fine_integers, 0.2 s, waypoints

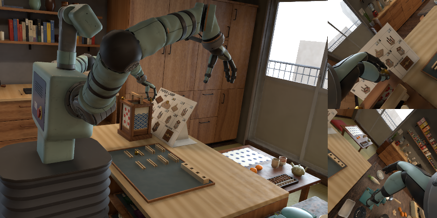R 380 -407 525, 0 0 -100, 100 0 0, 81, tips 13 -10 103, 18 89 104, 3 89 105. L 615 398 250, -3 -15 -99, -98 20 0, 11, tips 11 -30 105, 19 -54 106, 3 -54 105. Base. Camera -251 -1069 664, 53 80 -27, 84 -53 8
37982,-40721,52543,22233,22169,55,8060,1260,-1028,10332,1784,8900,10427,338,8948,10526,61473,39753,25015,19028,-23402,1440,1125,1125,-3009,10528,1918,-5391,10566,266,-5397,10522,0,0,0

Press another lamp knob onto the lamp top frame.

37967,-40810,52520,22226,22218,-1,8060,1259,-1023,10334,1785,8896,10429,338,8945,10527,61473,39753,24615,19097,-23484,1416,0,1157,-4286,10123,1850,-4924,10445,351,-4770,10267,33,9,0
